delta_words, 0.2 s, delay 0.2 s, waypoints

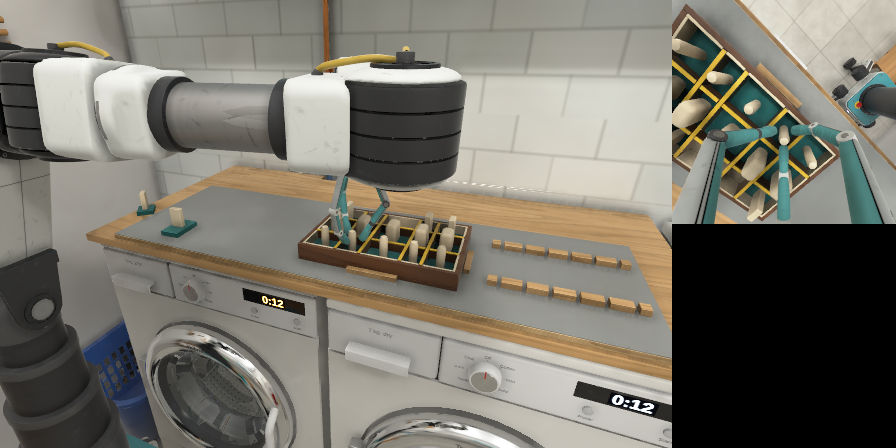R 27 360 711, -2 100 2, -99 -3 16, 25, tips 0 -19 199, 17 9 199, -17 9 199. Base. Camera 427, -1 43 90, 100 2 0

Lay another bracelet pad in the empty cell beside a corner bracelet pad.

R left 4 up 24 away 2 open 6t500496500i503502500m497502500 B500500500
